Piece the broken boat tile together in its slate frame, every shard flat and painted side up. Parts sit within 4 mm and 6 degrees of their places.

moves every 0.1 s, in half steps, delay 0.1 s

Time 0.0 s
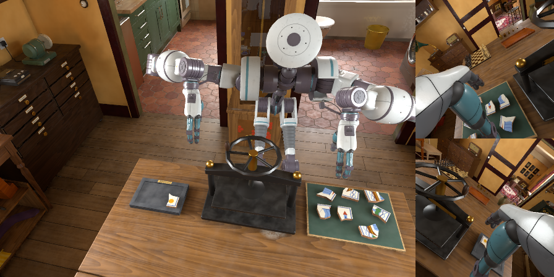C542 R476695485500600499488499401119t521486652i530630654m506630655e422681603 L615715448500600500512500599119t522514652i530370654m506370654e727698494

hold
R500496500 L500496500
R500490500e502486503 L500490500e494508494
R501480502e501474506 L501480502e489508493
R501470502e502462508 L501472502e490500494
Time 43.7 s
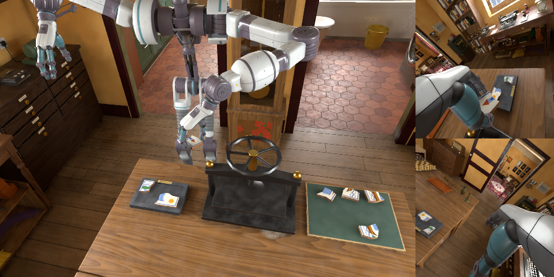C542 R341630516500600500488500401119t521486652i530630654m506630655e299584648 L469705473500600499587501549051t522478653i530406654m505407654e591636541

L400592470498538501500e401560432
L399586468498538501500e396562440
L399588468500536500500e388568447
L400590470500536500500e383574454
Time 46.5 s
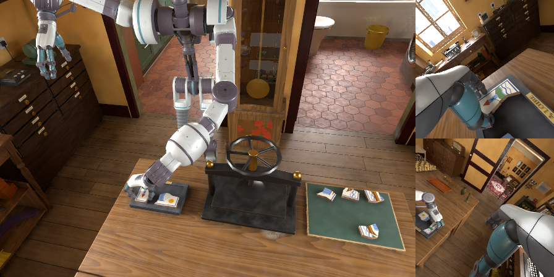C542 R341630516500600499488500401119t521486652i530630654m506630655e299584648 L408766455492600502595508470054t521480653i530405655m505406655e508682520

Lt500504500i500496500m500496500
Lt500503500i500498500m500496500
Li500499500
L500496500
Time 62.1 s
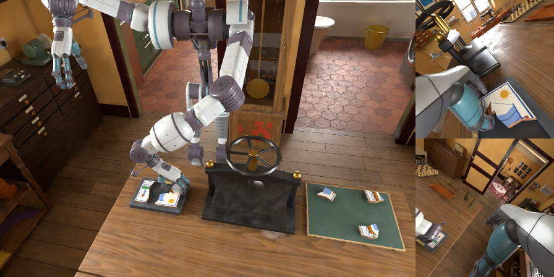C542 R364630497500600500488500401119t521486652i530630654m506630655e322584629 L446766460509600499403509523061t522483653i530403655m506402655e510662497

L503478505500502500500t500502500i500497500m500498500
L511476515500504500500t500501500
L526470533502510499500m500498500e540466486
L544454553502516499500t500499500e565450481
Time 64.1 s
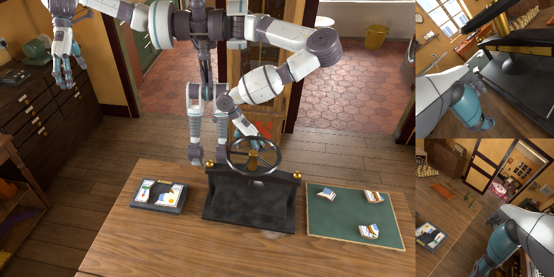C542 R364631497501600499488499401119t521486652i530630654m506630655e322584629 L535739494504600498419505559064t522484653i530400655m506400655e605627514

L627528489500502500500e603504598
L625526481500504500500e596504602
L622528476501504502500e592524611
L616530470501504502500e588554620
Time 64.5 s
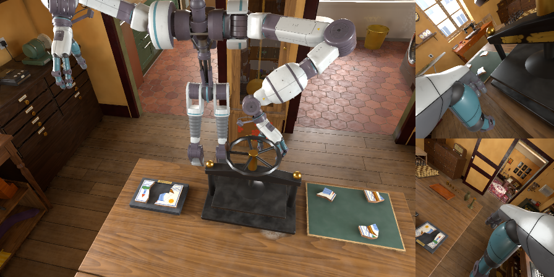C542 R364630497501600499488499401119t521486652i530630654m506630655e322584629 L562745491504600499421504561064t522484653i530400655m506400655e627628535

L614526457498506501500e576566620
L614526446498506501500e558558605
L610530434498506501500e536544574
L603528422497506502500e520518542
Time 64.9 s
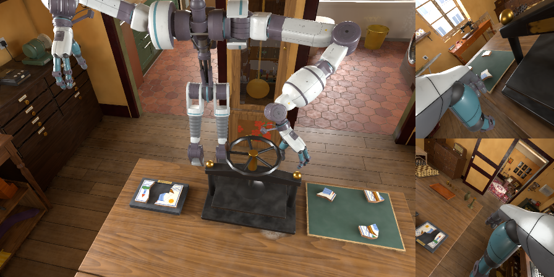C542 R364631497501600499488499401119t521486652i530630654m506630655e322584629 L586751482503600500423502564064t522484653i530400655m506400655e642639558

L594528416498506501500
L588530408498508501500
L581530407497508499500
L575530413497508499500
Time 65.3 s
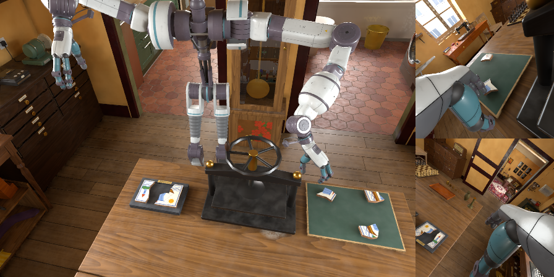C542 R364630497500600499488499401119t521486652i530630654m506630655e322584629 L606757464502600500427501568064t522484653i530400655m506400655e644642562

L563528425497508502500e484504468
L548522443497508502500
L526514462
L511506482
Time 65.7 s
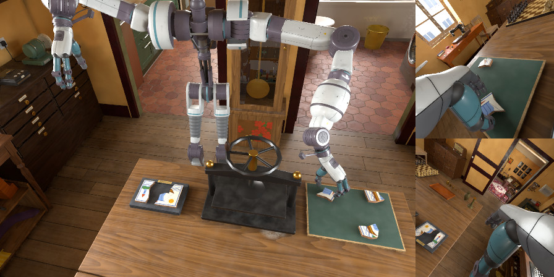C542 R364630496500600499488499401119t521486652i530630654m506630655e322584629 L618763450501600500431501572064t522484653i530400655m506400655e641643556

hold
hold
hold
hold
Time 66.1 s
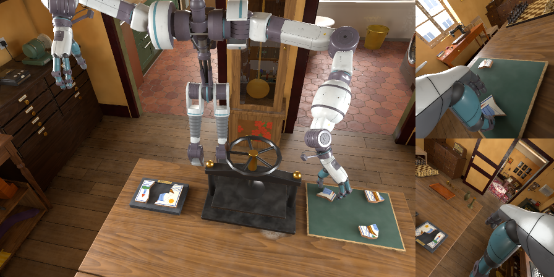C542 R364630497500600499488500401119t521486652i530630654m506630655e322584629 L619763449501600499431501572064t522484653i530400655m506400655e641643555

hold
L498502497
hold
hold
hold
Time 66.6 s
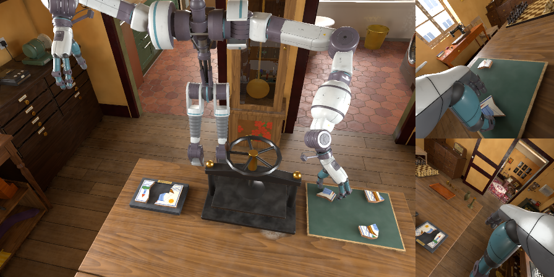C542 R364630497500600499488500401119t521486652i530630654m506630655e322584629 L618763448501600499431501572064t522484653i530400655m506400655e640643555

L500512500i500501500m500501500
L500522500t500498500i500502500m500502500
L500526500t500497500m500501500
L500522500t500493500i500504500m500502500
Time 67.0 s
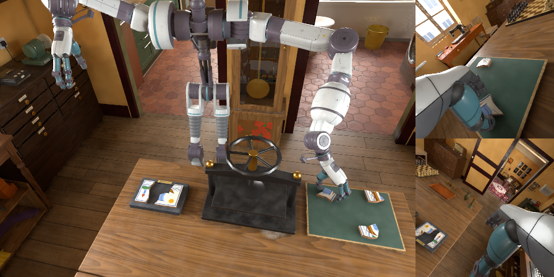C542 R364630497500600499488500401119t521486652i530630654m506630655e322584629 L618767448501600499431501572062t522484653i530401655m506401655e640644554

L500516500t500498500i500503500m500503500
L500508500t500496500i500505500m500505500
Lt499496500i500505500m500505500
L500500500i500505500m500505500
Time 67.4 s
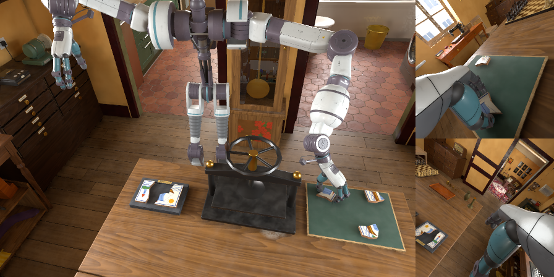C542 R364630497500600499488500401119t521486652i530630654m506630655e322584629 L618769448501600499431501572053t522479653i530405655m506405655e639646552

Lt500501500i499500500m500505500
Lt501498500i500502500m500501500
Lt501493499i500505499m500501499
Lt501489499i500507499m500501499
hold
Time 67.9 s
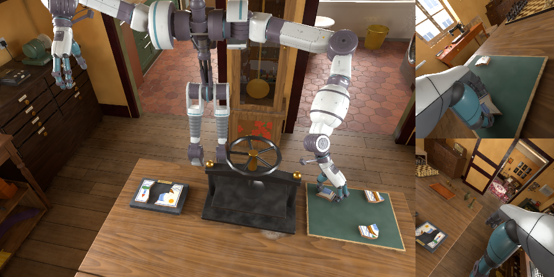C542 R364631497500600500488500401119t521486652i530630654m506630655e322584629 L618769448501600499431501572049t522478653i530407655m506408654e639646552

L501500502t501489498i500507499m500503499
Li500508499m500504499
hold
hold
L500490500
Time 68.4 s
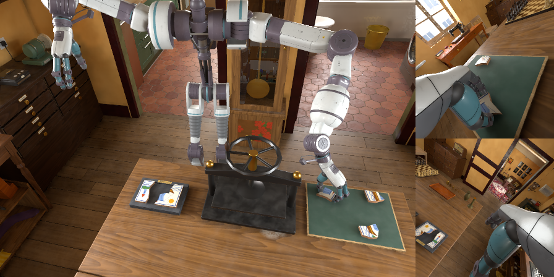C542 R364630497500600499488500401119t521486652i530630654m506630655e322584629 L618769448501600499431501572048t522477653i530408655m506408654e639646552

L498480501
L492476509500502500500
L481476523
L460466544500502500500
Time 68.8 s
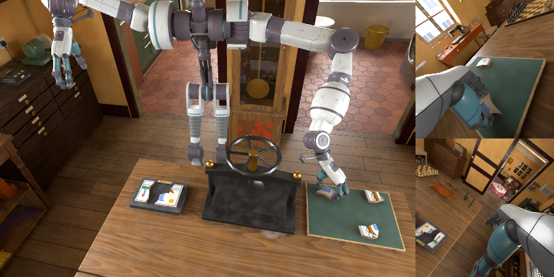C542 R364630496500600499488500401119t521486652i530630654m506630655e322584629 L617766450501600499431501573048t522477653i530408655m506409654e640645554

L441454562500504500500
L427450577500504500500
L417452585500504500500
L409462587503504501500
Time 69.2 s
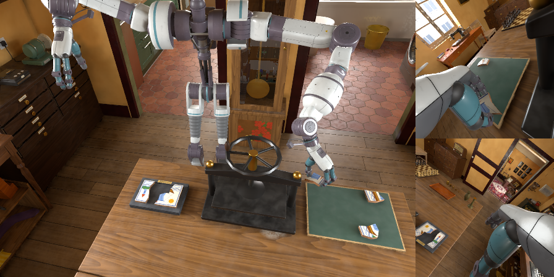C542 R364630497500600499488500401119t521486652i530630654m506630655e322584629 L604756463501600498433503574048t522477653i530408655m506409654e645643563

L404472585503504501500e506494515
L400478579503504501500e497496495
L394484573503504501500e490500475
L387490568e480506454
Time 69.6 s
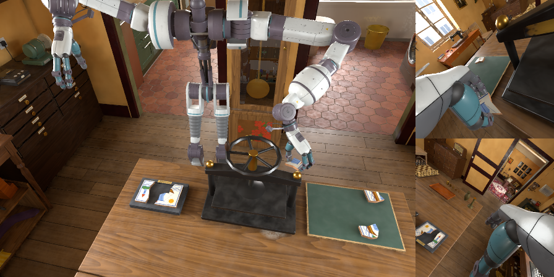C542 R364630497500600499488499401119t521486652i530630654m506630655e322584629 L584749481501600498435503576048t522477653i530408655m506409654e646642568

L383494561e469514435
L377494550502502499500e457512414
L375502547e443518397
L373504541503504501500e430522390
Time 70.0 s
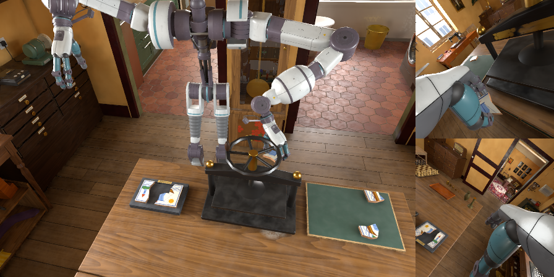C542 R364630497500600500488500401119t521486652i530630654m506630655e322583629 L560748493502600498436503577048t522477653i530408655m506409654e641644555

L371504537503504501500e419526387
L371504533502506499500e408532389
L369500529502508499500e398534395
L370502527503510501500e392534401
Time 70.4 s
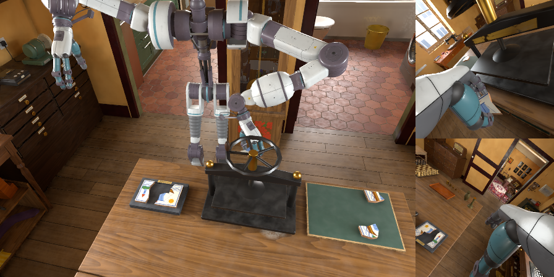C542 R364630496500600500488500401119t521486652i530630654m506630655e322584629 L533748501502600498439503579048t522477653i530408655m506409654e624650532

L371502524501512502500e387534408
L370502515500516500500e383530417
L369500504500518500500e381524430
L370500492503522501500e384516440
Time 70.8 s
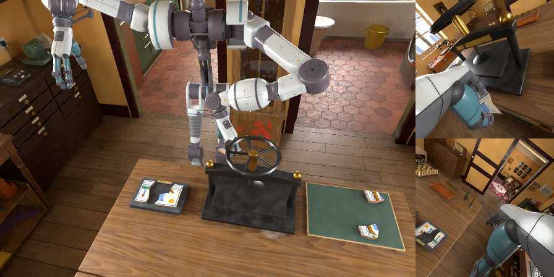C542 R364630496500600500488500401119t521486652i530630654m506630655e322584628 L506749505501600498447502585048t522477653i530408655m506409654e600657512

L372502479503524501500e394508448
L380504463501528502500e404500458
L381502446499530503500e414490467
L389506435499532503500e425486474
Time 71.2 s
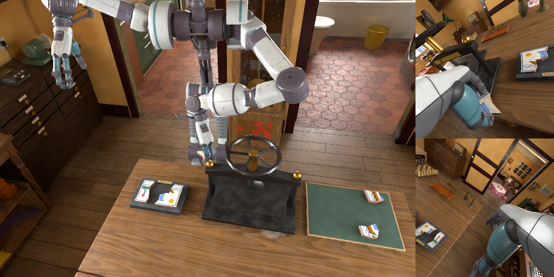C542 R364630497500600500488500401119t521486652i530630654m506630655e322584629 L479749499501600499463502593048t522477653i530408655m506409654e576659501

L394506427499532503500e432484479
L399508422499534503500e439484482
L400510419499534503500e443488485
L403514415499534503500e445492488
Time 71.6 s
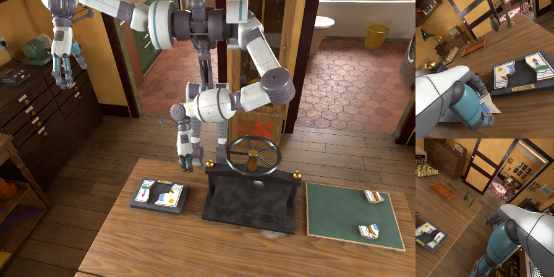C542 R364631497500600500488500401119t521486652i530630654m506630655e322583629 L456751485502600499486501599048t522477653i530408655m506409654e560656496

L403514413499534503500e444494491
L405518412498534504500e443500494
L409522414498534504500e441506495
L415524417498532504500e443510498
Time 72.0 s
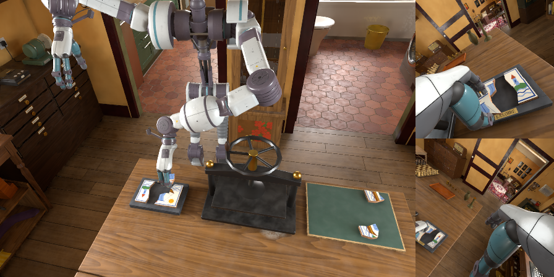C542 R364630497500600500488500401119t521486652i530630654m506630655e322584629 L435755467501600499511500599048t522477653i530408655m506409654e546655493

L426524423498528504500e444512500
L443520438498522504500
L462518457498516504500
L483510478
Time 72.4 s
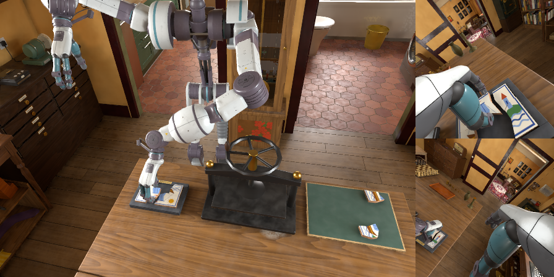C542 R364631496500600500488500401119t521486652i530630654m506630655e322584629 L420760453501600499529500596048t522477653i530408655m506409654e533656493

hold
L505498497498500501500
L503500498
hold
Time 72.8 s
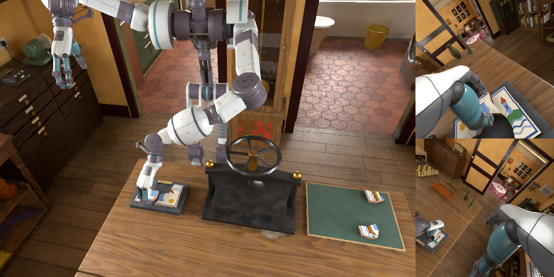C542 R364630497500600499488499401119t521486652i530630654m506630655e322584629 L418761451500600499531501595048t522477653i530408655m506409654e532658493

hold
hold
L503506501501498502500
L505512501502496503500
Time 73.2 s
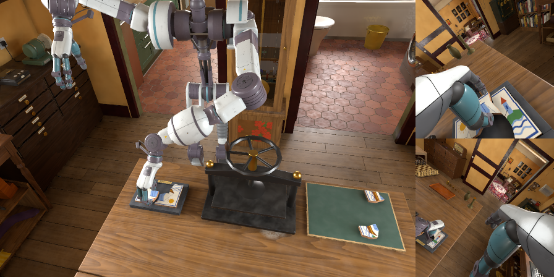C542 R364631496500600500488500401119t521486652i530630654m506630655e322584629 L418761451500600498531502595048t522477653i530408655m506409654e532658493

L504518502499498503500
L501518502494500501500
L502518503490500503500e499512503
L502514503490500503500t500492499i500506499m500502500
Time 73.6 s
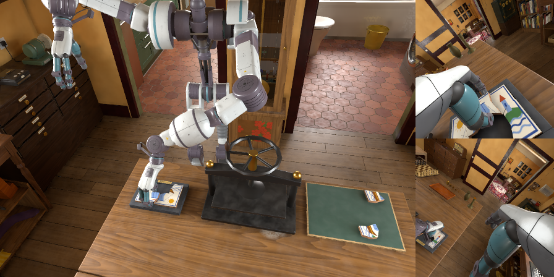C542 R364630497500600499488500401119t521486652i530630654m506630655e322584629 L419765451498600496530504595048t522477653i530408655m506409654e532661494

L501508502t500497500i500502500m500501500
Lt500501500i500499500m500499500
hold
Lt500501500i500499500m500499500
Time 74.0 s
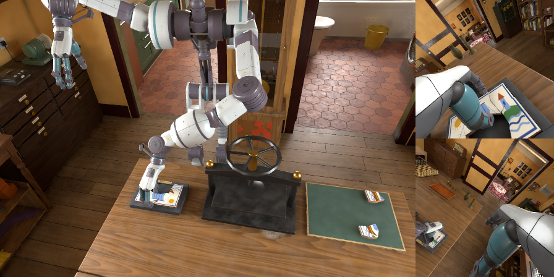C542 R364630497500600499488500401119t521486652i530630654m506630655e322584629 L419766452497600493530508595051t521479653i530407655m506408654e532662494

Li500499500m500499500
L500500500t500503500i500497500m500497500
Lt500504500i500496500m500496500
Lt500503500
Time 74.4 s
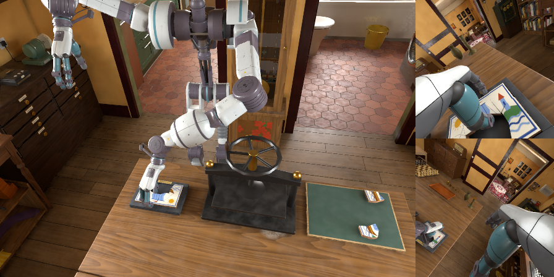C542 R364630497500600499488500401119t521486652i530630654m506630655e322584629 L419766452497600493530508595055t521480653i530405655m506405654e532662494

Lt500501500m500498500
L500494500
L500484500t500499500
L506478506500496500500t500503500i500497500m500496500
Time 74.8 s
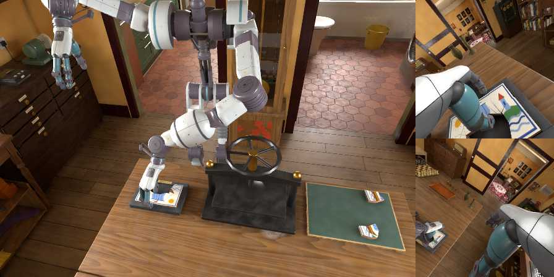C542 R364631497500600500488500401119t521486652i530630654m506630655e322584629 L419766452497600493530508595059t521482653i530402655m506403654e533662494

L516478516500490500500t500506500i500493500m500493500
L537476536500482500500t500510500i500490500m500490500e529488497
L559466558500472500500t500509500i500491500m500491500e542484497
L578462575502466499500e550486499
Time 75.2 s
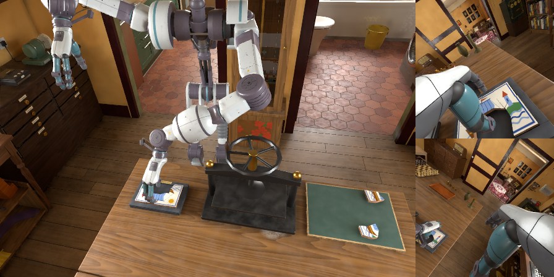C542 R364631496501600500488500401119t521486652i530630654m506630655e322584629 L424760457497600492520508598075t521489653i530394655m506394655e536660494

L588464585502462499500e552492502
L593468589502460496500e551498505
L596474590502460496500e548506507
L599484588502460496500e549512509
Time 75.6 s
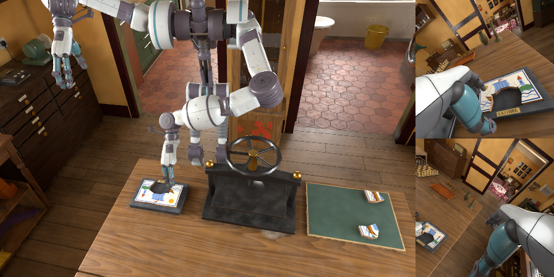C542 R364630497501600499488499401119t521486652i530630654m506630655e322584629 L443752475498600492493508599082t521493653i530391655m506391654e548658494

L605488585502460496500e553518511
L609490580502462496500e557520515
L614494573502462496500e565520520
L619496566503464498500e572518525
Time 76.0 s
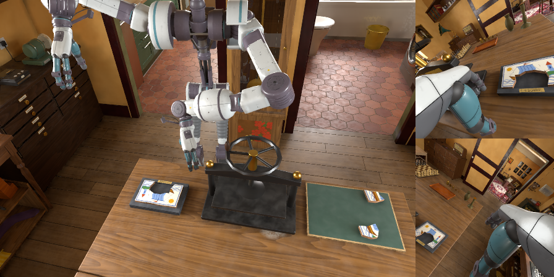C542 R364631496501600499488500401119t521486652i530630654m506630655e322584629 L466749492500600492465507594082t521493653i530391655m506391654e561662497

L623500561505466497500e581518529
L626502550505468497500e592512535
L629502539502470496500e599504544
L633502527501474497500e610492554
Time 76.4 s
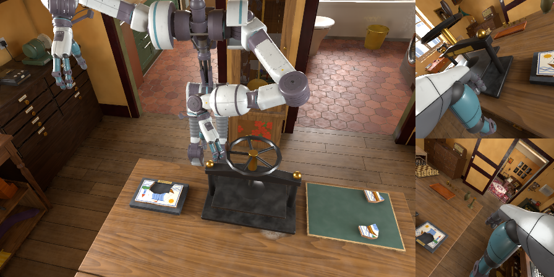C542 R364631497501600499488499401119t521486652i530630654m506630655e322584629 L491749503501600495444505583082t521493653i530391655m506391654e579665503

L637504518502478499500e617482562
L637504506503482498500e622474571
L635502494502486499500e620466581
L633500483502490499500e617456592
